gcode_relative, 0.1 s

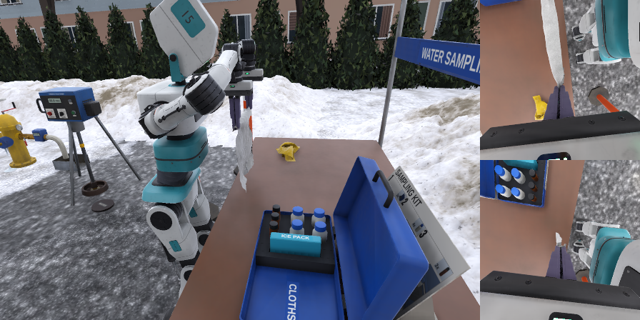R 309 -117 343, 0 1 -100, -100 6 0, 2. L 328 168 346, 0 0 -100, -100 7 0, 2. Base. Camera 479 -1127 667, -15 90 -42, 99 14 -5

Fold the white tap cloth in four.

T1 G91 G1 X-5.7 Y0.6 Z-1.9 A0.0 B0.0 C0.0 S3.1
T2 G91 G1 X-5.4 Y1.2 Z-2.5 A0.0 B0.0 C0.0 S3.2
